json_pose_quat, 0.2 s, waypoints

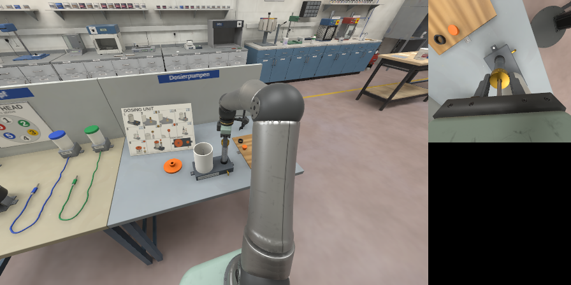R 571 -110 1046, 0 0 -100, -91 42 0, 40. Base. Head -17 41. Camera 13 125 1570, 72 -22 -66, -30 -96 0
{"arm": {"position": [0.571, -0.110, 1.046], "rotation": [0.002, -0.539, 0.842, -0.001], "gripper": 0.040}, "base": [0.000, 0.000, 0.000], "head": [-0.301, 0.720]}

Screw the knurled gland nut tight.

{"arm": {"position": [0.571, -0.109, 1.046], "rotation": [0.001, -0.311, 0.950, -0.001], "gripper": 0.030}}
